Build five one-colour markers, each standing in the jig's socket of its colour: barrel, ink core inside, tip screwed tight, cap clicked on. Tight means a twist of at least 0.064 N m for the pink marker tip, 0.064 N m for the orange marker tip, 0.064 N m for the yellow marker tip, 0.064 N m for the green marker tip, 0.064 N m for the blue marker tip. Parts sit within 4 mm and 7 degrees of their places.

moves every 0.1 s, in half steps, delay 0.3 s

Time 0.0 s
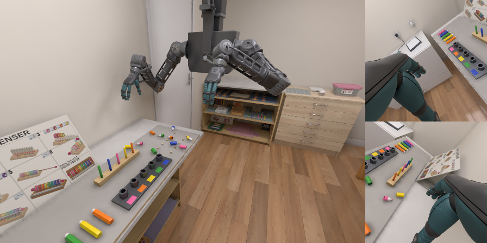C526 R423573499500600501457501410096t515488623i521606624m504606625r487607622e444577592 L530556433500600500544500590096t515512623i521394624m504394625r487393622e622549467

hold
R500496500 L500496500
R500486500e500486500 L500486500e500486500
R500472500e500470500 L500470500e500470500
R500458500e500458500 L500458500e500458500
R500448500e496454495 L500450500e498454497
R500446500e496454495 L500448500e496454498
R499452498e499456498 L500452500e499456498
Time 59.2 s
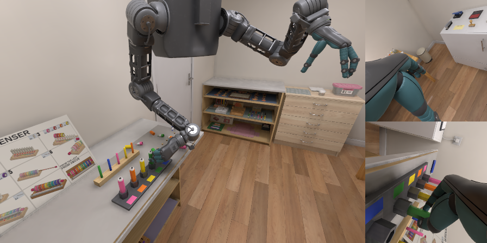C526 R462620408410538520480505402009t516529625i515561625m507544564r490543557e445552464 L617522394500600500444500583096t515512623i521394624m504394625r487393622e633515491

R514450483499502493500m500499507r500499505e484496499
R508432472497502486500m500499507r500499505
R488416455494504475500t499500500m500501506r500499505
R468410444490506465500m500500502
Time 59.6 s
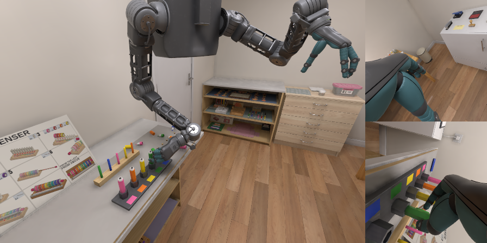C526 R464617407411539522478505403016t516525625i516568625m507543567r490542560e445552464 L617522394500600500444500583096t515512623i521394624m504394625r487393622e633515491

R447414434487508459500m500501502
R436424428485508455500
R429438427485508452500e429468503
R426448424484508451500e419464491
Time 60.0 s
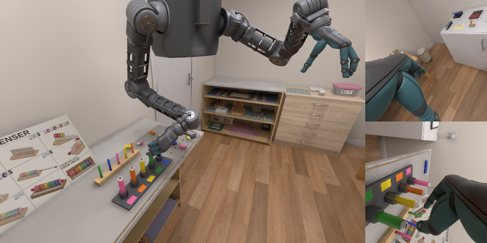C526 R461600397421557522476505403016t515525625i516569625m507543573r490541566e435549466 L617522394499600500444500583096t515512623i521394624m504394625r487393622e633514491

R426460422483508452500e431462496
R424470423481508451500e452464512
R423482424483508449500e468470519
R420488424480508449500e475476514
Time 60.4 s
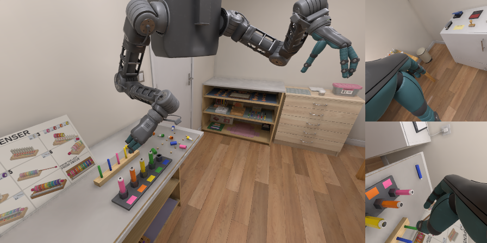C526 R447589382447582519471504404017t515525625i516569625m507543574r490541566e420542466 L617522394499600500444500583096t515512623i521394624m504394625r487393622e633515491

R420496422480508449500e480482506
R420504422480508449500e482488496
R420514422480508452500e493500487
R419526423478508454500e493504476
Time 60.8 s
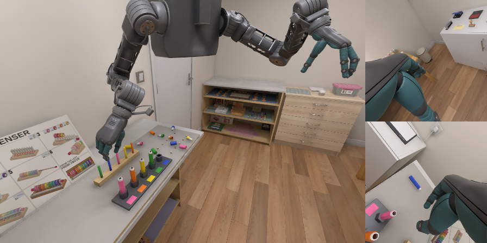C526 R433586365480598510467502406017t515525625i516569625m507543574r490541566e414537468 L617522394499600500444500583096t515512623i521394624m504394625r487393622e633515491

R421542423480506455500
R423556424480506458500
R429572427483506463500
R433586431484506468500
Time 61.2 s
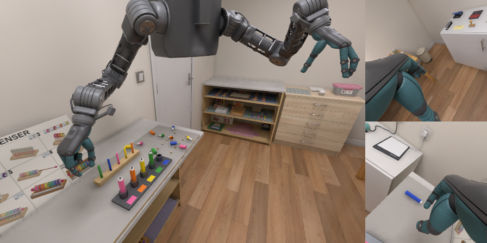C526 R417589349515599496462502407017t515525625i516569625m507543574r490541566e411536463 L617522394500600500444500583096t515512623i521394624m504394625r487393622e633514491

R440592438486504472500
R446592447488504477500
R457584458491504483500
R470574468493502487500
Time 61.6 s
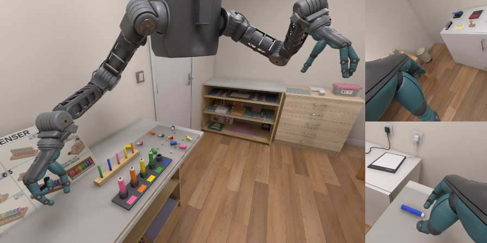C526 R404603333539591483459500409017t515525625i516569625m507544574r490541566e407536448 L617522394500600500444500583096t515512623i521394624m504394625r487393622e633514491

R484560479496500490500
R491544489
R497524494
hold
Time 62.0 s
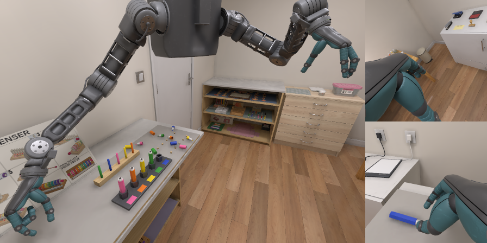C526 R396619325549584477457500410017t515525625i516569625m507544574r490541566e412541432 L617522394500600500444500583096t515512623i521394624m504394625r487393622e633514491

R500502500
hold
R500502500
R508506494
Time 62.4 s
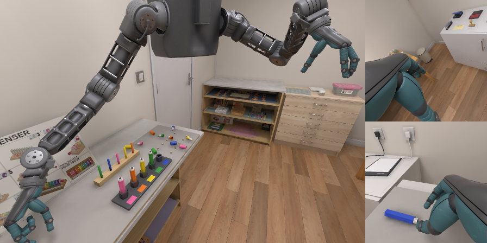C526 R395623324550583476457500409017t515525625i516569625m507544574r490541566e414542429 L617522394500600500444500583096t515512623i521394624m504394625r487393622e633514491

R521512487500502500500
R535522476
R546532470501502501500
R545538471
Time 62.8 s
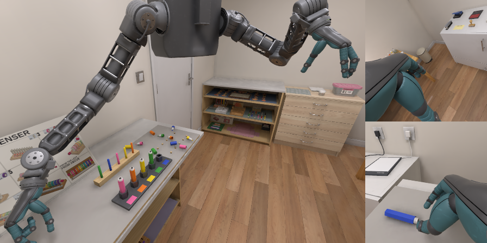C526 R397624323550583476457500410017t515525625i516569625m507544574r490541566e415543428 L617522394500600500444500583096t515512623i521394624m504394625r487393622e633514491

R534540477500502503500
R520538486
R510530493
R501518499
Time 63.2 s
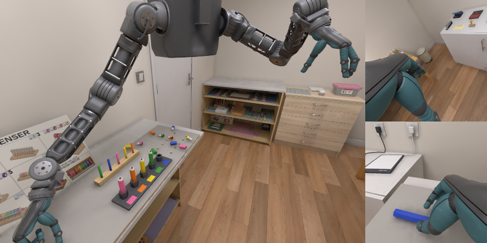C526 R405632317549584476456500410017t515525625i516569625m507544574r490541566e421545420 L617522394500600500444500583096t515512623i521394624m504394625r487393622e633514491

R499506501
hold
hold
Rt498505499i499498500
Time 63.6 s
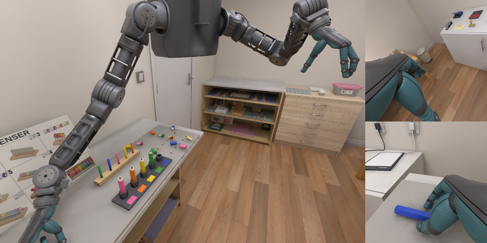C526 R406635316549584476456500410018t516524625i516569625m507544574r490541566e424545416 L617522394500600500444500583096t515512623i521394624m504394625r487393622e633514491

Rt499506499i500497500
Rt499506500i500496501
Ri500496500
Rt499506500i500495500
Rt498506500i500494500
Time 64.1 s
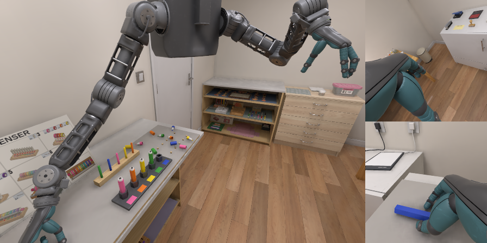C526 R406636316549584476456500410016t516525625i515567625m507544574r490541566e424545416 L617522394499600500444500583096t515512623i521394624m504394625r487393622e633514491

Rt498507499i500495500
Rt499508499i501494500
Rt499508498i501495499
Rt500514496i502489496m500500497r500500498
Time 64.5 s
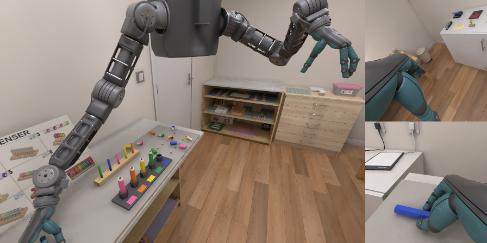C526 R406635316549584476456500410010t516528626i515562626m507544574r490541566e424545416 L617522394499600500444500583096t515512623i521394624m504394625r487393622e633514491

Rt500520494i503484494r500500497
R501490501m500500497
R503472503t500520494m500500497r500500497
R514452514503498506500t502515496i501490497m500500497r500500497
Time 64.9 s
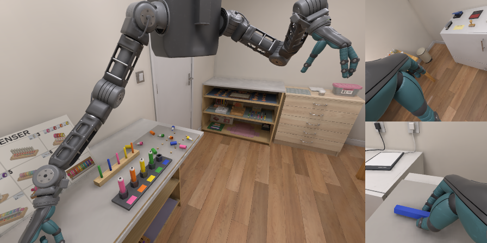C526 R406635316549584476456500410008t517529625i516560626m507544573r490541565e424545416 L617522394499600500444500583096t515512623i521394624m504394625r487393622e633514491

R533442527507496513500t503513496i500492497m500500497e460494587
R551448539510496518500t504514496i501489497m500500497r500500497e480502589
R561460546512496523500t503516495i501487495m500500497e509514582
R566470550510494527500t503517495i502485495m500500497r500501497
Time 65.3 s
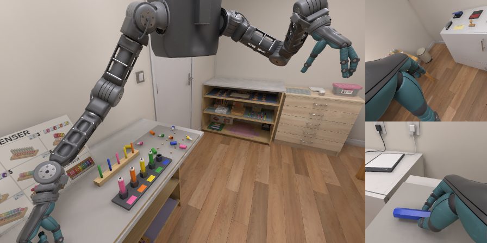C526 R408629318546586478457500410006t514531625i517559626m507544569r490541561e418544428 L617522394499600500444500583096t515512623i521394624m504394625r487393622e633514491

R573476557513494532500t502518494i502484494m500500497
R581480569516494538500t503518494r500501498e554522570
R586480576516492541500m500501498r500501499e532506565
R581480580516490541500e502492555
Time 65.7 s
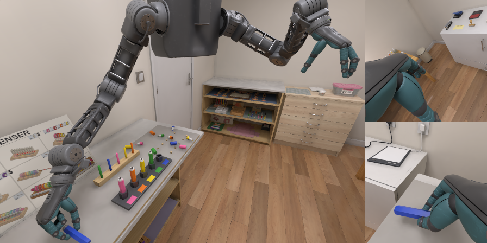C526 R420621328531594486460500408006t516531625i516560625m507544565r490541558e423548444 L617522394499600500444500583096t515512623i521394624m504394625r487393622e633515491

R580482581516492541500e483484540
R581482583516492541500e473482521
R580482584515492542500e480486512
R577484584515492542500e502498510
